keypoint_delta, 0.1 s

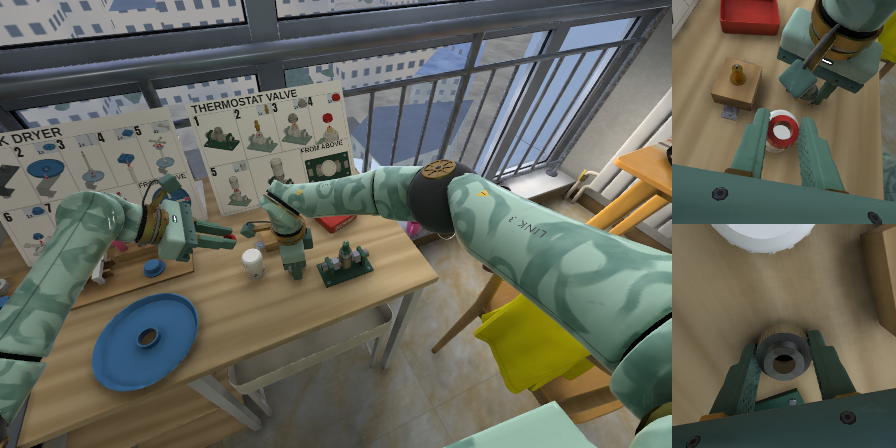R -95 578 391, 1 100 1, -21 -1 98, 41. L -222 453 375, 69 64 33, 43 0 -90, 25. Camera 594, 0 74 67, 100 0 0

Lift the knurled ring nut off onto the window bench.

R500505500499499510503499491 L500500500489500522511500477
